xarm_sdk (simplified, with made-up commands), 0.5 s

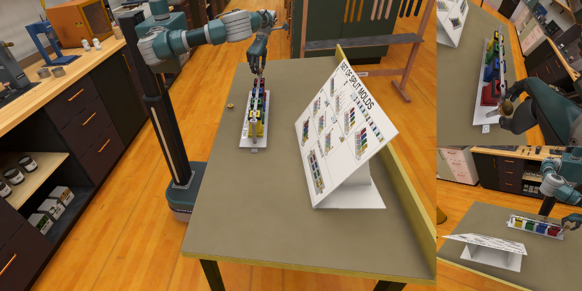R 446 73 987, 0 0 -100, -41 -91 0, 40, tips 15 19 124, 23 74 125, 6 74 125, -10 40 66, -21 39 59. Base. Camera 592 -1074 1481, -27 73 -62, 96 23 -14
arm.set_servo_cartesian([445.7, 73.3, 987.4, 179.8, 0.0, -24.1])
arm.set_gripper_position(352)
arm.move_thumb(14.9, 19.2, 124.2)
arm.move_index(23.5, 74.1, 125.1)
arm.move_middle(6.3, 73.9, 124.8)
arm.move_ring(-9.7, 40.2, 65.7)
arm.move_little(-21.4, 38.6, 59.3)
base.move(0.0, 0.0, 0.0)

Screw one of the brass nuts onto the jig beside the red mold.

arm.set_servo_cartesian([445.4, 75.6, 987.5, 180.0, 0.4, -49.7])
arm.set_gripper_position(105)
arm.move_thumb(15.4, 32.9, 122.0)
arm.move_index(23.2, 65.7, 123.8)
arm.move_middle(6.4, 66.0, 123.6)
arm.move_ring(-9.7, 40.2, 63.7)
arm.move_little(-21.4, 39.6, 57.3)
base.move(0.0, -0.1, 0.0)
